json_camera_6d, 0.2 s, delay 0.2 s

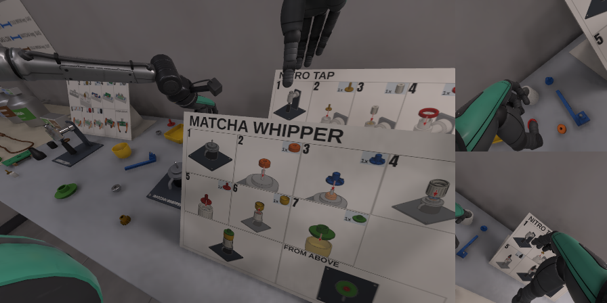R 113 -147 272, 9 76 64, 36 -62 69, 96, tips 15 -12 123, 21 106 124, 4 106 125, -13 107 122, -28 104 102. L -60 -73 509, 8 76 64, -37 62 -69, 21, tips 16 -21 106, 17 -71 107, 6 -43 74, -10 -40 66, -22 -39 59. Base. Head 22 27. Camera 1203, -9 -76 -64
{"right": {"position": [0.113, -0.147, 0.272], "rotation": [-0.927, -0.169, 0.334, 0.363, -0.624, 0.692], "gripper": 0.096, "thumb": [0.015, -0.012, 0.123], "index": [0.021, 0.106, 0.124], "middle": [0.004, 0.106, 0.125], "ring": [-0.013, 0.107, 0.122], "little": [-0.028, 0.104, 0.102]}, "left": {"position": [-0.060, -0.073, 0.509], "rotation": [0.927, 0.177, -0.330, -0.365, 0.623, -0.692], "gripper": 0.021, "thumb": [0.016, -0.021, 0.106], "index": [0.017, -0.071, 0.107], "middle": [0.006, -0.043, 0.074], "ring": [-0.010, -0.040, 0.066], "little": [-0.022, -0.039, 0.059]}, "base": [0.000, 0.000, 0.000], "head": [0.383, 0.470]}

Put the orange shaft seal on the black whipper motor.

{"right": {"position": [0.112, -0.147, 0.271], "rotation": [-0.927, -0.169, 0.334, 0.362, -0.625, 0.692], "gripper": 0.096, "thumb": [0.015, -0.012, 0.123], "index": [0.021, 0.106, 0.124], "middle": [0.004, 0.106, 0.125], "ring": [-0.013, 0.107, 0.122], "little": [-0.028, 0.104, 0.102]}, "left": {"position": [-0.052, -0.008, 0.533], "rotation": [0.927, 0.173, -0.332, -0.363, 0.631, -0.686], "gripper": 0.022, "thumb": [0.017, -0.021, 0.106], "index": [0.017, -0.072, 0.107], "middle": [0.006, -0.043, 0.074], "ring": [-0.010, -0.041, 0.066], "little": [-0.021, -0.039, 0.060]}, "base": [0.000, 0.000, 0.000], "head": [0.383, 0.470]}
